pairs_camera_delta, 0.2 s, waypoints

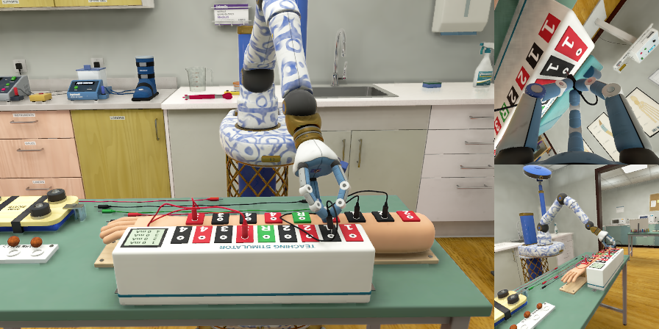R 152 90 718, 15 86 -48, 10 -50 -86, 7, tips 0 -15 146, 9 1 143, -10 2 143. Base. Camera 1297, -2 -94 -34

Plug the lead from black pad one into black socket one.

position x=+2 y=+5 z=-1 grip=-7 thumb thumb_x=+0 thumb_y=+0 thumb_z=+0 index index_x=-12 index_y=+0 index_z=-6 middle middle_x=+12 middle_y=-1 middle_z=-6 | base forward=+0 left=+0 turn_left=+0.0
